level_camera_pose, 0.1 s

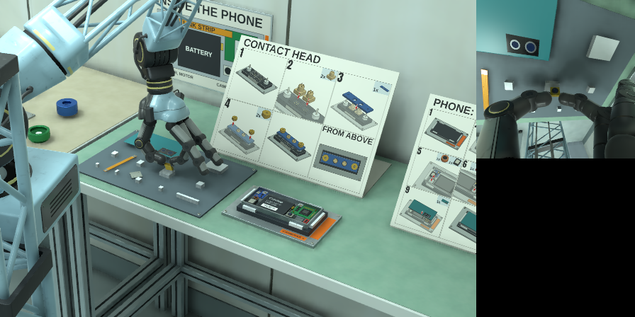R -135 942 1627, 11 97 -20, 90 -18 -40, 10, tips 0 -19 158, 30 116 164, 0 15 160, -30 110 167. Camera 975, 2 49 87, 100 -3 0
R466736657511597480590482460010t500500500i500500500m500500500r500500500

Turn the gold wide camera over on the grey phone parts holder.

R465736657517598495589482457000t500502499m500497499
